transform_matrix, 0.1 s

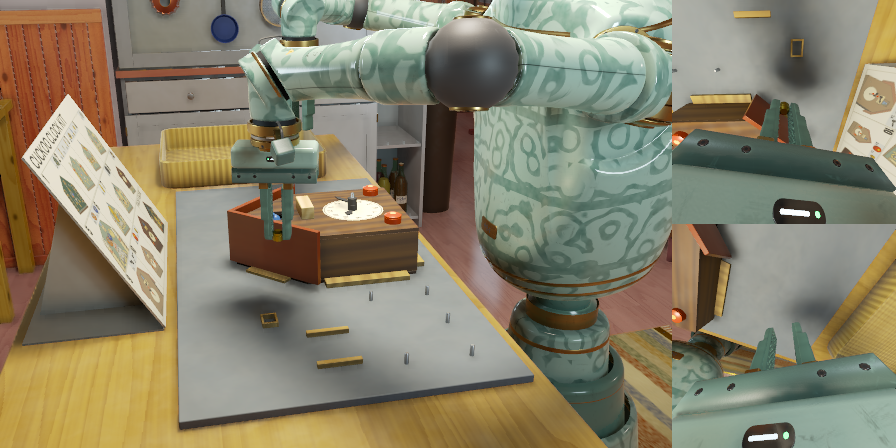R 430 -249 174, 0 -1 -100, 60 -80 0, 23. L 529 133 117, 1 0 -100, 97 -25 0, 13. Base. Camera 641 1027 475, -20 -91 -36, -98 21 -1
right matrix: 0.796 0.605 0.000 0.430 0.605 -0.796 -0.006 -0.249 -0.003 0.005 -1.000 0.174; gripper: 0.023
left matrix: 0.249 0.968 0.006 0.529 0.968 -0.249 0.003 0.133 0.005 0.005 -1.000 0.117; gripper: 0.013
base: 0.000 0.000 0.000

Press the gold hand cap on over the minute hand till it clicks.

right matrix: 0.796 0.605 0.001 0.430 0.605 -0.796 -0.006 -0.249 -0.003 0.005 -1.000 0.174
left matrix: 0.250 0.968 0.001 0.491 0.968 -0.250 0.003 0.097 0.003 0.000 -1.000 0.139; gripper: 0.000
